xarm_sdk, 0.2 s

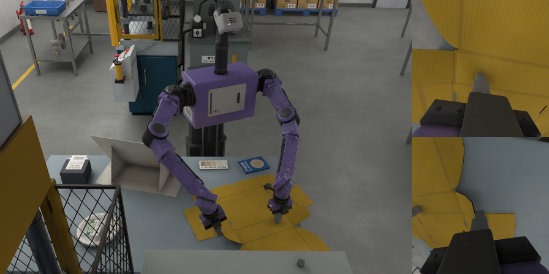R 599 -256 885, 1 28 -96, -1 -96 -28, 0. L 603 34 835, 0 1 -100, -2 -100 -1, 0. Base. Camera 1502 -723 2047, -75 34 -56, 40 92 1
right.set_servo_cartesian([599.4, -256.0, 884.8, -163.6, -0.3, -0.7])
right.set_gripper_position(0)
left.set_servo_cartesian([602.8, 34.0, 834.9, -179.6, 0.1, -0.9])
left.set_gripper_position(0)
base.move(0.0, 0.0, 0.0)

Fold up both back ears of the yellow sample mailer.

right.set_servo_cartesian([600.7, -276.5, 852.9, -168.7, 0.2, -0.7])
left.set_servo_cartesian([602.3, 33.7, 827.9, -179.6, 0.4, -0.9])
left.set_gripper_position(4)
